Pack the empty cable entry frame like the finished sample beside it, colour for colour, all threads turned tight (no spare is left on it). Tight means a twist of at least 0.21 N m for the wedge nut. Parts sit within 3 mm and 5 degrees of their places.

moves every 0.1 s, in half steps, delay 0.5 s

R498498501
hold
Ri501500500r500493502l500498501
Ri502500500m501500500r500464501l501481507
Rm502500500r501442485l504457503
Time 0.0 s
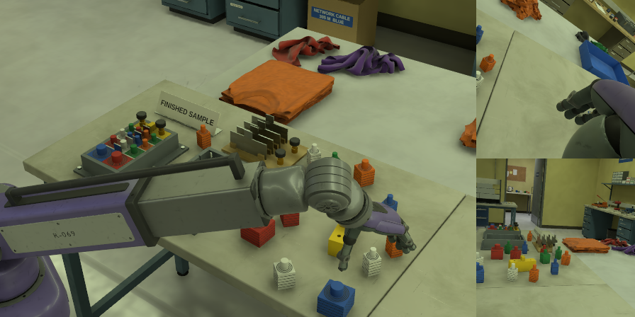C535 R554704471500600500586500551093t515490622i521603619m504605623r487605619l472601598e509661460

Rm502500500r503438464l509439482
Ri501500500r504460461l509451468
Rr503483471l507473470
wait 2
R498500510t500504500i500497501m500496500r500499497l501499497
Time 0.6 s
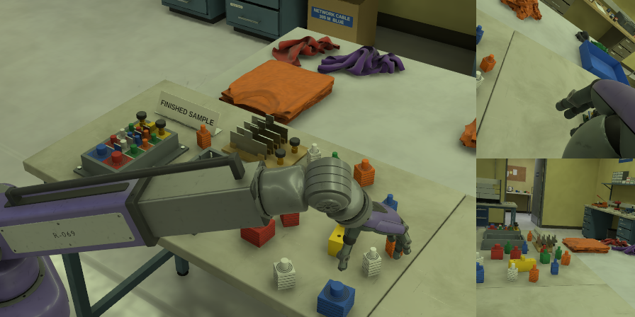C535 R554704471500600500586500551093t515490622i523603619m505605623r487572621l473583605e509661460

R493504525500498500500t500507500i500494502m500493500l501500498
R488510548t500510500i500491503m500490500
R483516574500496500500t500511500i500492502m500489500
R478518594500494500500t500511500i500491502m500489500
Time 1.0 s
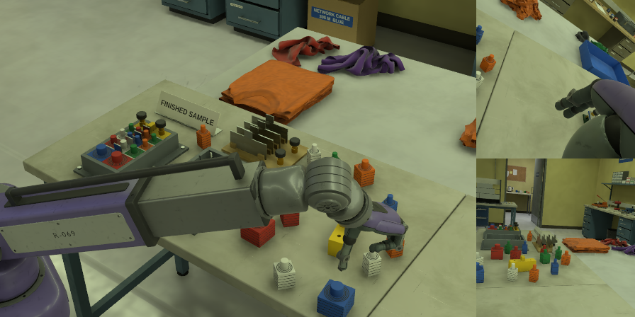C535 R554704471500600500586500551093t515490622i524603619m506605623r491532581l481533574e509661460

R476520603500494500500t500512500i500491501m500489500
R476522608500494500500t500510500i500490501m500489500
R476522608500494500500t500507500i500489500m500489500
R475520606502494499500t500506500i500489500m500488500
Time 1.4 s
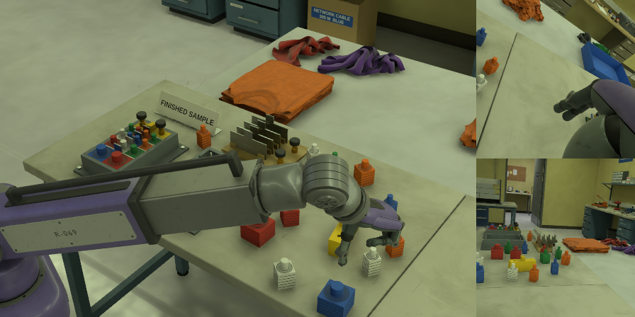C535 R553705476500600500586500551086t515497622i524598621m506599623r491531578l481532571e508662464

R475520606502494499500t500505500i500489500m500488500
R476522608502494499500t500505500i500489500m500488500
R476522608500494500500t500506500i500489500m500489500
R475522606500494500500t500507500i500494500m500495500
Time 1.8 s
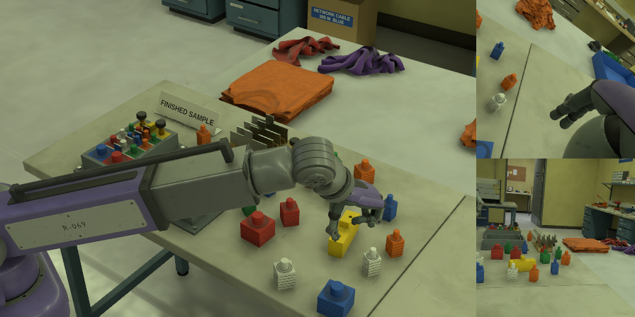C535 R549709496500600500584501555060t515510622i524586623m506585623r491531578l481532571e504666480

R477522605502494499500t500508500i500494500m500496500
R477522605502492499500t500509500
R477522605t500505500
R477522605502494499500t500506500
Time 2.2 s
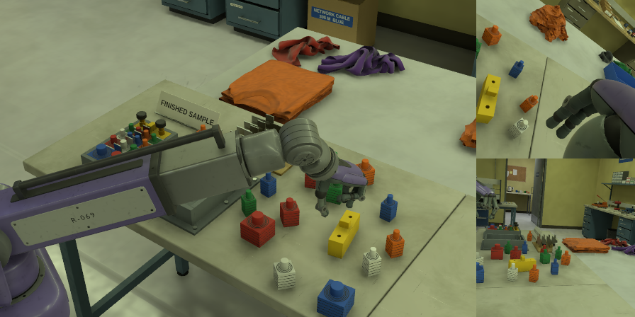C535 R544714518500600500581500558039t515517622i524573623m506570623r491531578l481532571e500671498

R475520606502494499500t500504499i500498500m500499499
R474520604503494501500t500510497i499495499m500496498r500500497l501500498
R476522603501494502500t500502500i499500500m500501500r500501500l501500500
R477522605500494500500i500501500
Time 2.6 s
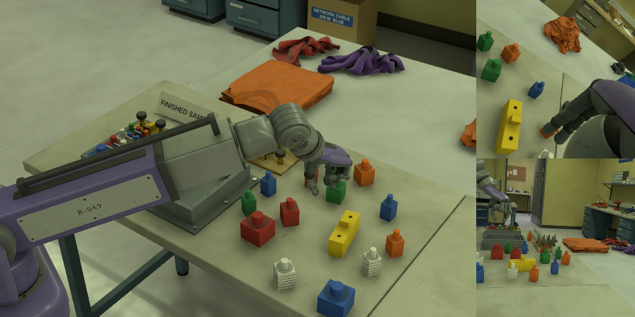C535 R540719540500600499579500562023t515526622i524564623m506563623r491531578l481532571e497675515

R477520605502494499500r500500501
R476522603502494499500
R477522605502492499500
R477520605
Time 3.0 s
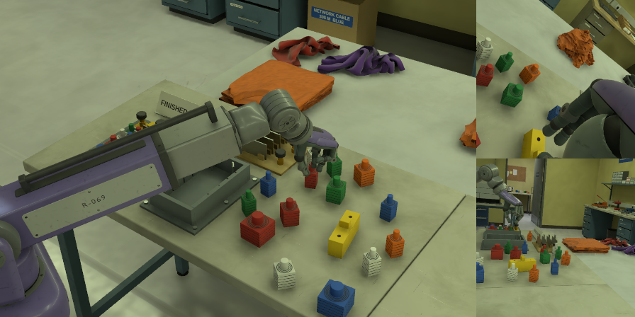C535 R536724562500600500576500565014t515532621i524562623m506562622r491531578l481532570e494679533

R476520603502494499500
R475522606500494500500
R477522605500494500500
R478520603502494499500
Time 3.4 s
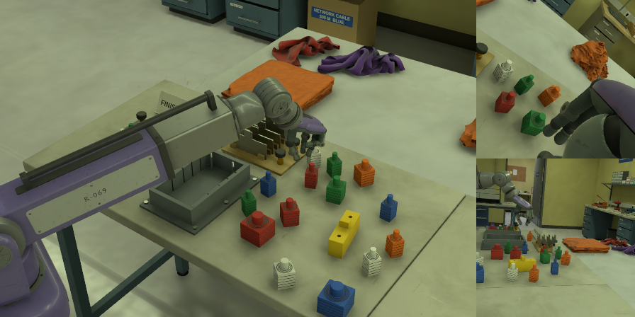C535 R531729584500600500573500568016t515532622i524563623m506563623r491532578l482532571e492682551

R475520601503494501500
R476520603503494501500
R477520605502494499500
R476520603502494499500
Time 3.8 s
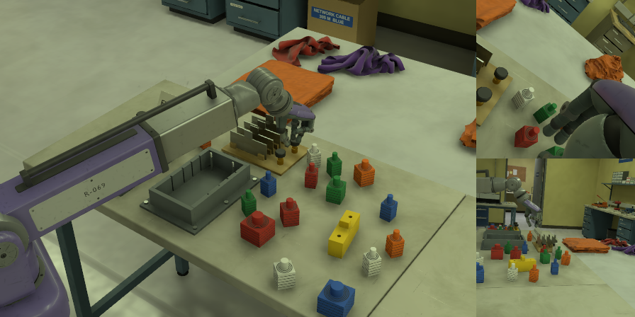C535 R527733606500600499570501571016t515532622i524563623m506563623r491531578l482532571e489686570

R475522606502494499500
R477520605502492499500
R476520603
R477520601500494500500
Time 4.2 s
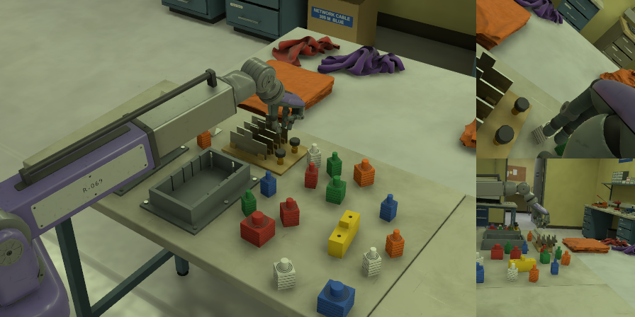C535 R522738628500600499567501574016t515532622i524563623m506563623r491531578l482532571e488690589

R478520594500494500500
R483520572
R490524543
R494520516
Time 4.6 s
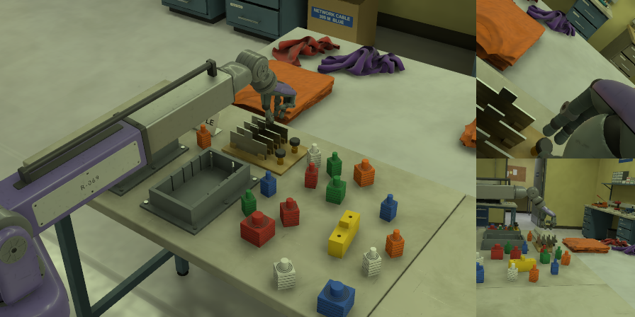C535 R518743650500600500564500577016t515532622i524563623m506563623r491531578l482532571e486694608

hold
hold
R501496497
hold
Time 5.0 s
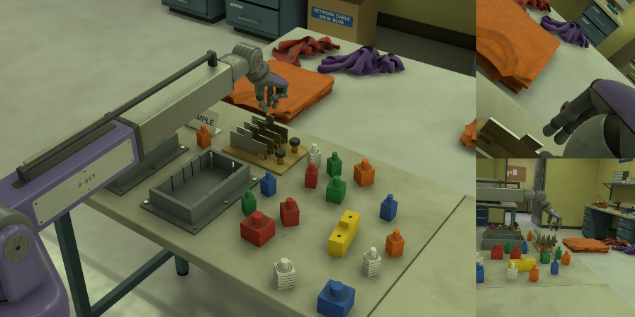C535 R514748670500600499561501579016t515532622i524563623m506563623r491531578l482532571e485698626

hold
hold
R500494496
R500494494
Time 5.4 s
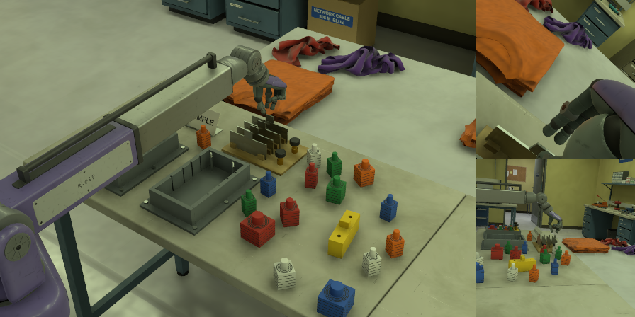C535 R513751672500600499561501579016t515532622i524563623m506563623r491531578l482532571e484701628

hold
hold
hold
R506502498
R512510497
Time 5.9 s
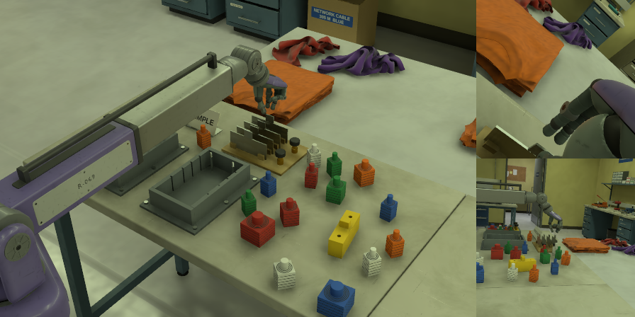C535 R514751672500600499561500579016t515532622i524563623m506563623r491531578l482532571e484701628

R512518497503500501500
R504522498
R499524498
R497522499
R499512498
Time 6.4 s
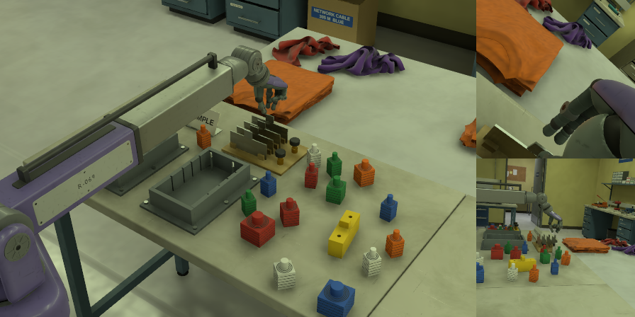C535 R514751672500600499561500579016t515532622i524563623m506563623r491531578l482532571e484701627

hold
hold
R498498496t500503500m500498500
Rt500506500i500497500m500495500
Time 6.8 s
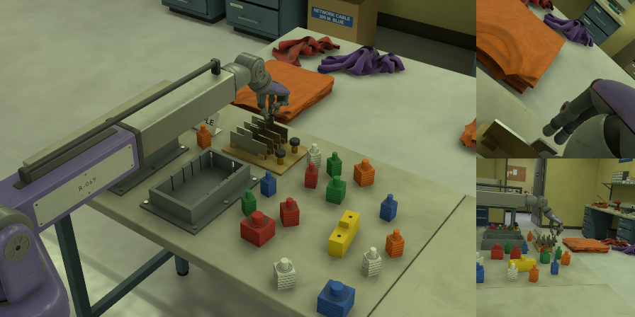C535 R515756672500600500561500579016t515532622i524563623m506563623r491531578l482532571e486705627

Rt500506500
Rt500505500m500495500
Rt500505500i500497499m500495500
Rt500505500i500496499m500495500
Rt500505500i500498500m500495500
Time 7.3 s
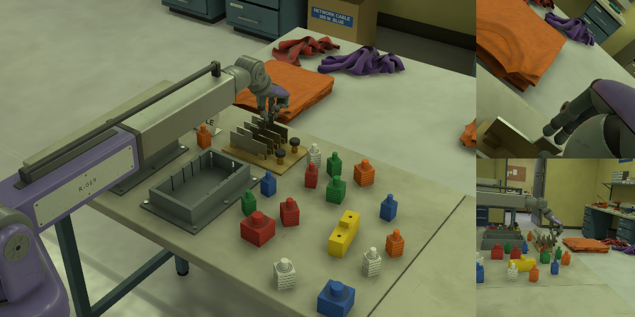C535 R515758672500600500561500579014t515533622i524563623m506563623r491531578l482532571e486707627

Rt500500499i500501500m500500499
Rm500500499
Ri500498499
Ri500496499
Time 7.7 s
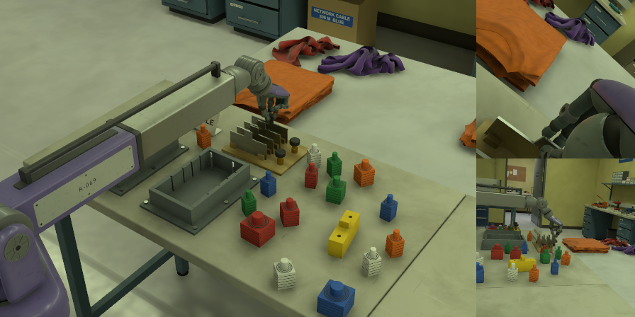C535 R515758672500600500561500579003t515540622i524559622m506556623r491531578l482532571e486707627

Ri500497499
Ri500503501
Rt500503499i500506501m500498499
Rt501508497i499503501m500496498r500499497l501500498
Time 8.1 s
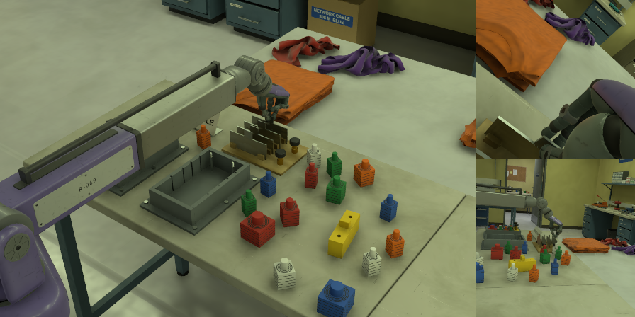C535 R515758672500600500561500579003t515540622i524558622m506556623r491531578l482532571e486707627

Rt501512495i499499499m500494497r500499496l502499496
Ri499497499r500499496
Ri500497499m499493497r500499496l502499496
Rt501509497m499492497r500499496l501499496
Rr500499496l501499496
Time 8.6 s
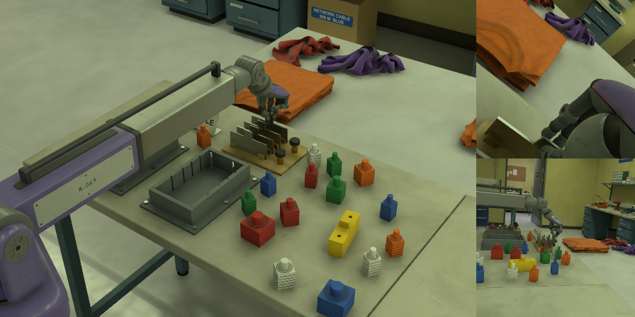C535 R515758672500600500561500579003t515539622i524559622m506556623r491531578l482532571e486707627

Rr500499496l501500496
Rr500499496l501500496
R501488497r500499496
R501474497r500499496l500500497
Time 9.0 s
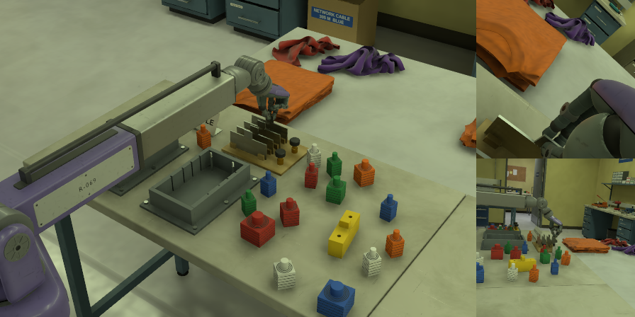C535 R515758672500600500561500579000t515542621i523558622m506556623r492530574l483531566e486707627

R498448496r500500496
R498424496
R489414483500498500500
R472420460i499497499m500494497r500500497l501501499
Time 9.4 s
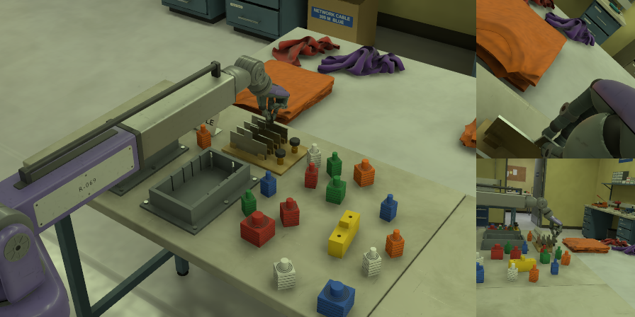C535 R515758672500600500561500579000t515542621i523557621m506556623r492529570l483530561e486707627

R455442434
R444470417498498501500
R441492410
R437500407
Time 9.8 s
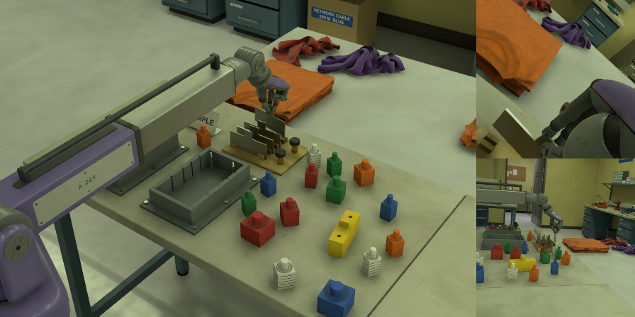C535 R515749672500600500561500579000t516542621i523559622m506554623r492528566l483530558e486699627

R437498407
R437498407498498501500
R437498407
R437498407
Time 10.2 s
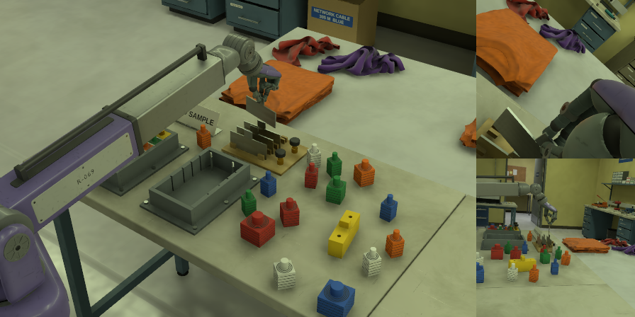C535 R507737661500600500560500580000t516542621i523559622m507554623r492528564l483531556e478689616

R441502410t499508496m499495497
R446510417498498501500
R458520435
R476528464
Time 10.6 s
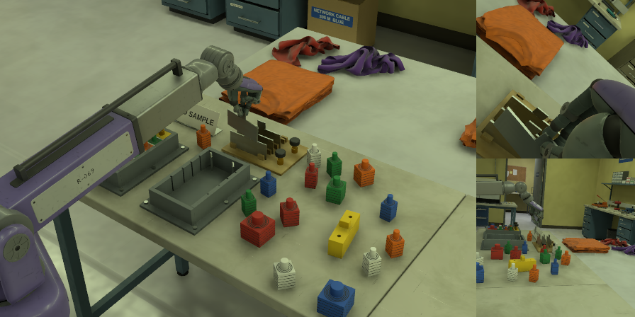C535 R494737642500600500559500581000t516542621i523559622m507554622r492528564l483531556e465690598

R492524486
R500512496
hold
hold
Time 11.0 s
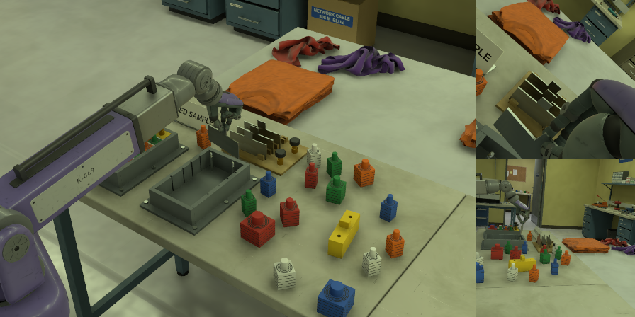C535 R482738625500600499559500581000t516542621i523559622m506554622r492528564l483531556e453691581

hold
R498500496503494501500
R498502496504488500500
R500504496507480501500
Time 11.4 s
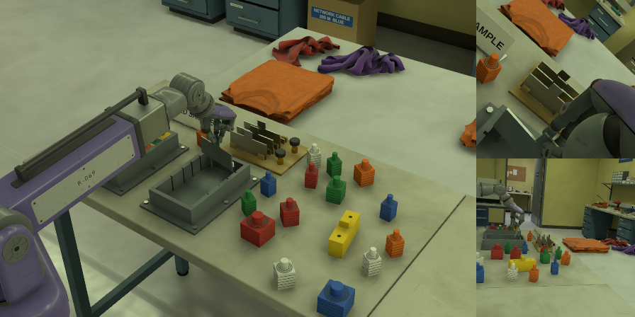C535 R479743621500600499558501581000t516542621i523559622m506554622r492528564l483531556e450695577

R500504496509474501500
R502502495509476501500
R500502496506484500500
R500500496503492501500t498508497i500496499m500495498
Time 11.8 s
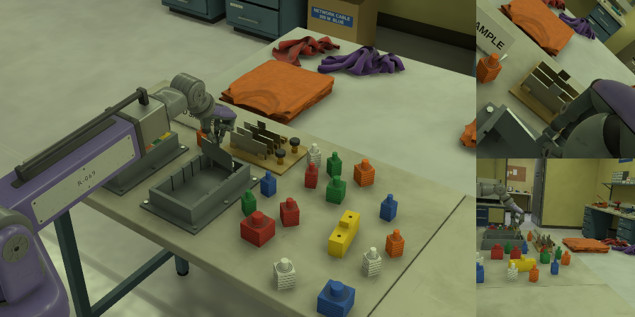C535 R479743621500600499557501582000t516542621i523559622m506554622r492528564l483531556e450695576

hold
hold
hold
hold
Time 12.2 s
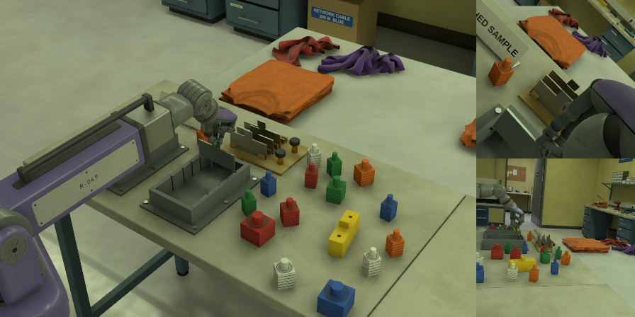C535 R479744620499600504544497590000t516542621i523559622m506554622r492528564l483531556e454697573

R499498498
R499500498
hold
hold
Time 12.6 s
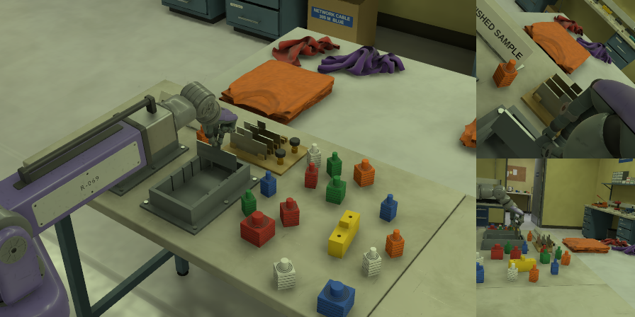C535 R479745620498600505540496591000t515542621i523558622m506555622r492528564l483531556e455697572

hold
R498498496501502497500
R498496496500506496500
R498496496500508496500
R499496498500508496500
R499496498501506497500
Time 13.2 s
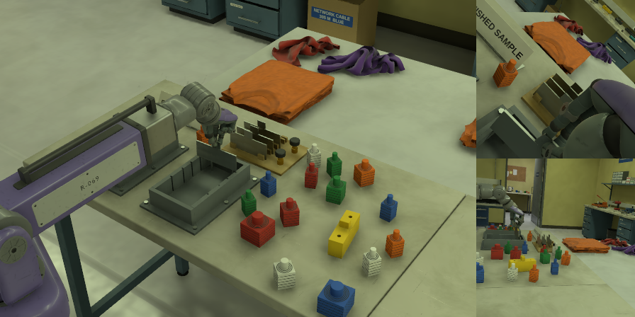C535 R479745620498600505541496591000t515542621i523558622m506555622r492528564l483531556e455698572

hold
hold
Rt500508497
hold
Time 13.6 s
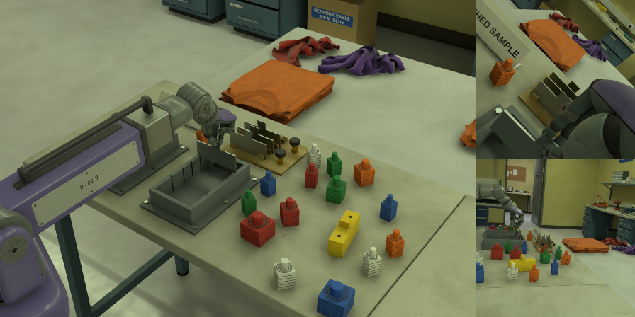C535 R479745620501600505544495590000t515542621i523558622m506555622r492528564l483531556e453698572

R500500496
hold
R501502497500502500500
R501504497
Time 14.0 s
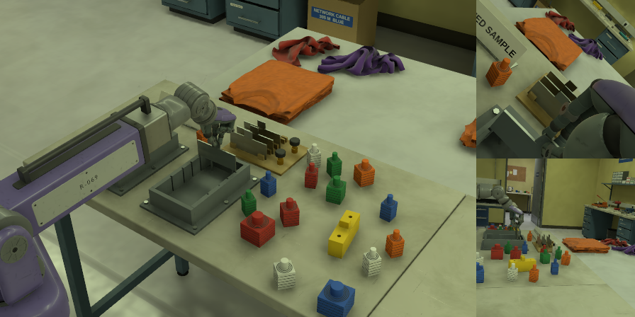C535 R479744620502600506546494589000t515542621i523558622m506555622r492528564l483531556e452698572

R499506498
R499506498
R499506498
R501502497
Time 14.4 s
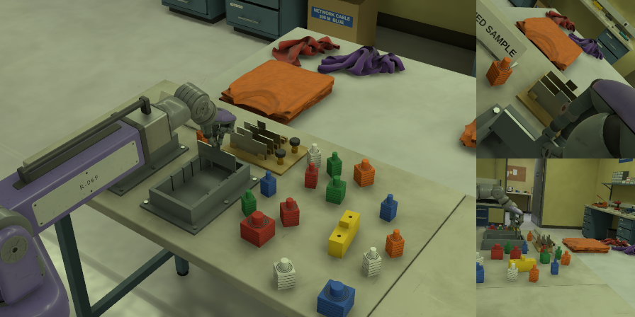C535 R479745620502600506546494589000t516542621i523558622m506555622r492528564l483531556e452698572

hold
hold
hold
R499506498
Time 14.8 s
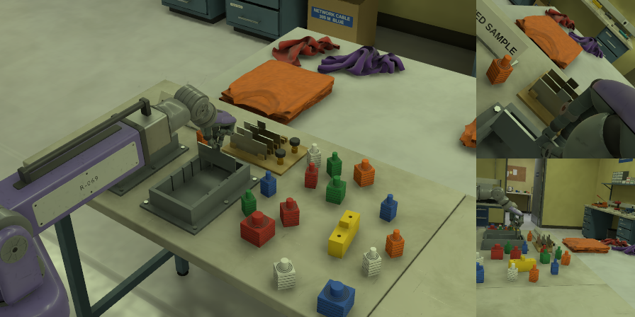C535 R479747620502600505546494588000t516542621i523558622m506555622r492528564l483531556e452699572

R499516498
R498526496
R500528496
R501528497
R501526497
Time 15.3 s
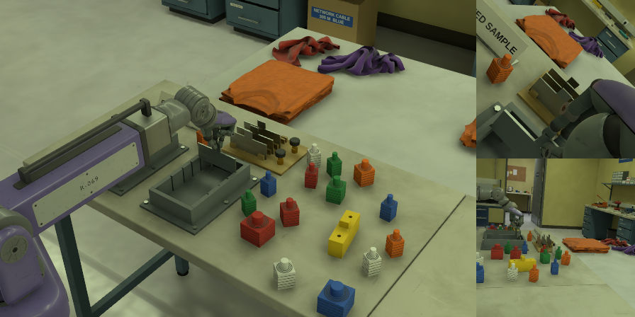C535 R479747620502600505546494588000t516542621i523558622m506555622r492528564l483531556e452700572

R499526498
R499522498
R499512498
hold
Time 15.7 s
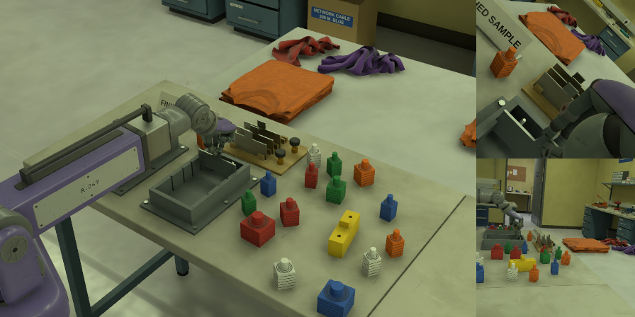C535 R479752620502600505546494588000t516542621i523558622m506555622r492528564l483531556e452703572

hold
Rt500504499i500498500m500498499
Rt500501500i500499500m500499500r500500501
Rt500499500i500501500m500501500r500501500
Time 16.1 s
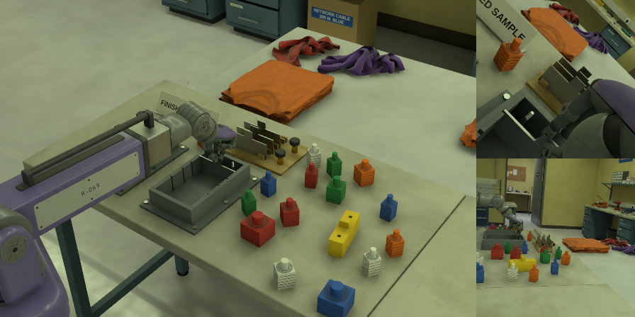C535 R479758620502600505546494588000t516542621i523558622m506555622r492528564l483531556e452708572

Ri500501500r500500499
Rt500499500i500501500m500501500r500500499
Rt500499500i500502500m500502500
Rt500496500i500504500m500504500
hold
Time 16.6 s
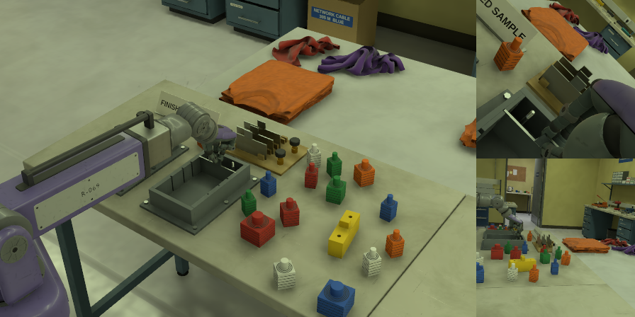C535 R479758620502600505546494588000t516542622i523558622m507555623r492528564l483531556e452708572

Rt500494500i500504500m500505500r500500504l499500502
Rt499495500i500504500r499499506l499500508
Ri500503501r499502509l500499509
Rr499502508l500501508
Rt500499500i500500501r500501503l500501503
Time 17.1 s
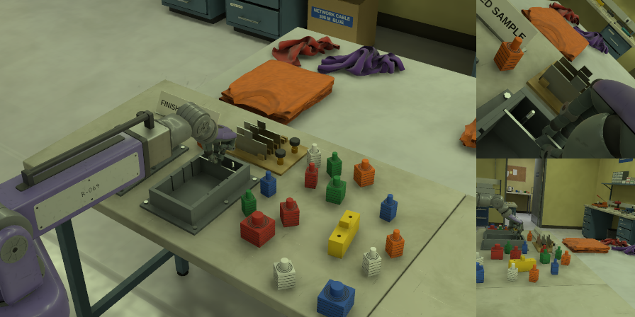C535 R479758620502600505546494588005t516539622i523561622m506558623r493529565l483531556e452708572

Ri500498500r500501503l500501502
Rr500501503l500501502
Ri500497499
Ri500498500l500501504
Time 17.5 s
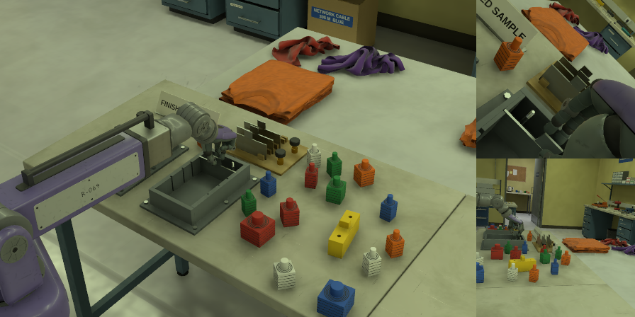C535 R479758620502600505546494588016t515533622i523566622m507562623r492528571l483531562e452708572

R501496497
R501484497
R503468501
R515456520498502501500
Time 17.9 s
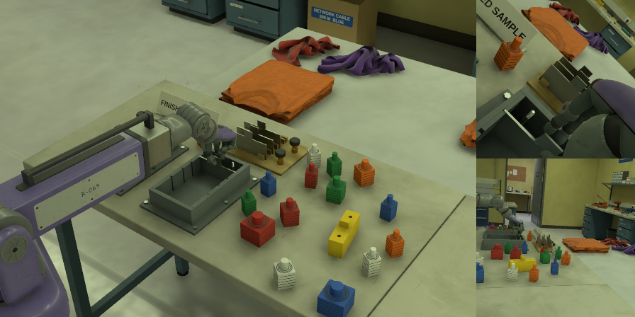C535 R479758620502600505546494588016t515533622i523565623m507563623r492530576l482532566e452708572

R531454543498506501500
R548470569498508501500
R557486585498510501500
R562496591496510502500
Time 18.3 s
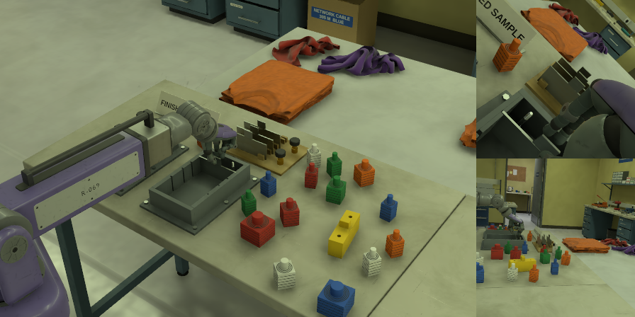C535 R479756620502600505546494588015t515533622i523563623m507563623r492531578l482532570e452708572

R564498590498510501500
R564498590498510501500
R562498591498510501500
R560498586498510501500
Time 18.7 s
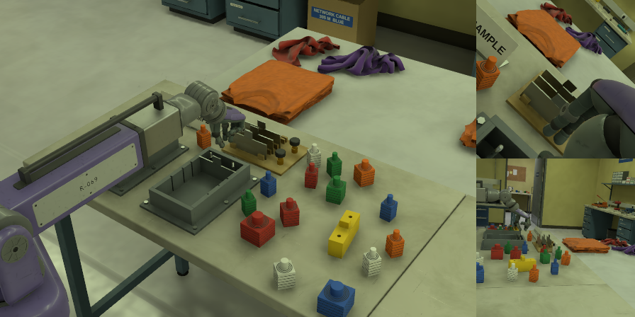C535 R486749630502600504550496586015t515533622i523563623m507563623r492531578l482532570e457701581

R554500577500508500500
R538510554500506500500
R518520527
R506516508
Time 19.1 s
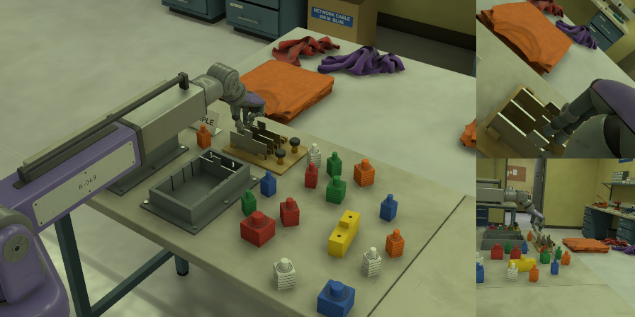C535 R499749649500600501556499583015t515533622i523563623m507563623r492531578l482532570e469700601

hold
hold
hold
hold
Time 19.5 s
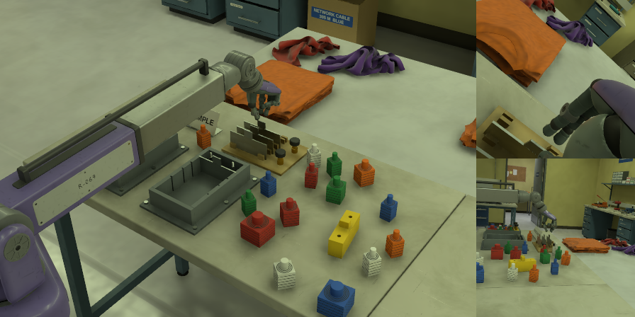C535 R509751663499600500560501580015t515533622i523563623m507563623r492531578l482532570e480700618

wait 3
R498506496
R498516496499502498500
R498522496
R499522498
R501514497
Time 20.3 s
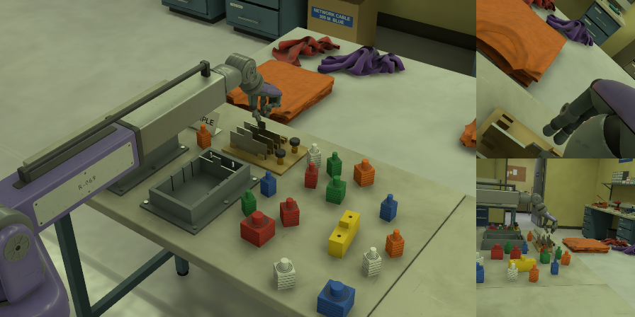C535 R509752664499600500560500580015t515533622i523563623m507563623r492531578l482532570e480702620

hold
hold
hold
Rt500503500i500496499m500497500
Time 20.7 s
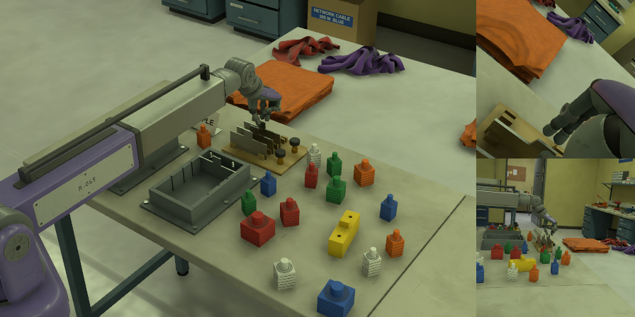C535 R509756664500600500561500579015t515533622i523563623m507563623r492531578l482532570e480705620

Rt500504500i500494499m500495500
Ri500496499
Rt500504500i500499500m500495500
Rt500503500i500498499m500495500
Rt500503500i500496499m500495500
Rt500504500i500497499m500495500
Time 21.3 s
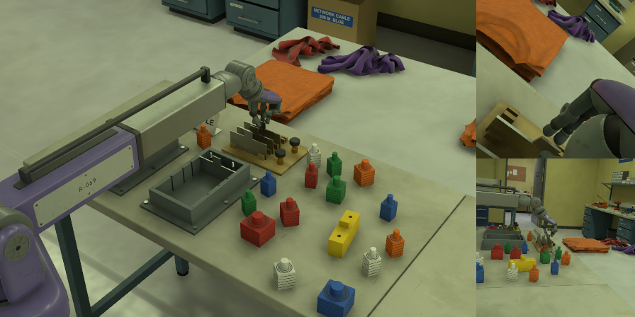C535 R510757664500600500561500579014t515533622i523562623m507562623r492531578l482532570e480707620

Rt500499500i500503501m500499500
Ri500502501
Ri500503501m500500499
Ri500498500
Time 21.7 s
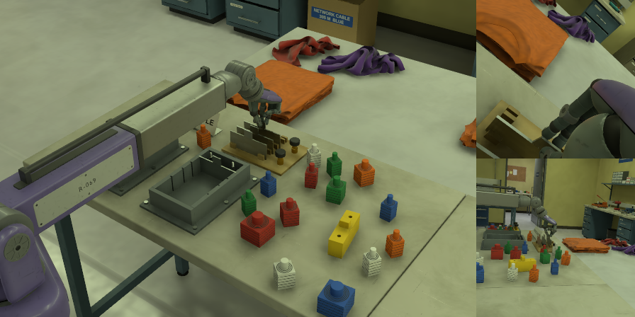C535 R510757664500600500561500579004t515538622i523558622m507556623r492531578l482532570e480707620

Ri500496499
hold
Ri500496499
Rt500504499i500499500m499498499r500500499
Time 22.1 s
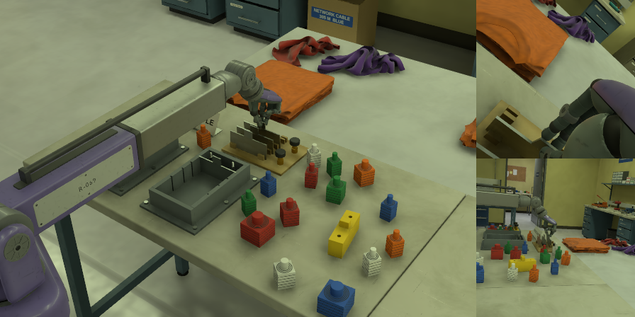C535 R510757664500600500561500579004t515537622i523558622m507554623r492531578l482532570e480706620

Rt501509497i499498499m499495498r500499497l500499498
Rt501513495i499496499m499493497r500499496l501499496
Rt501511496r500499496
Rr500499496l502499496
